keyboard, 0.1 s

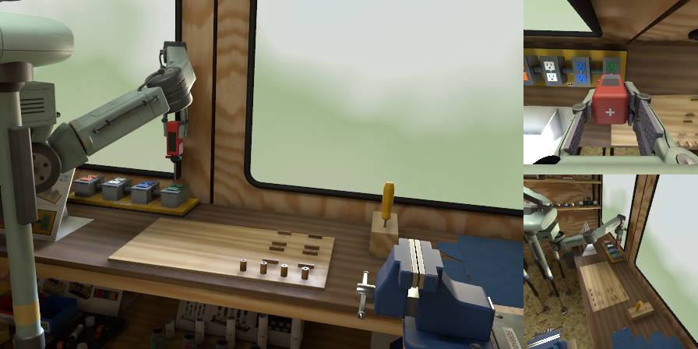R -267 267 1590, 0 100 2, 98 1 -22, 41. Base. Camera 529, 1 24 97, 100 -4 0

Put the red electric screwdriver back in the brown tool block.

> r1 q1 x11
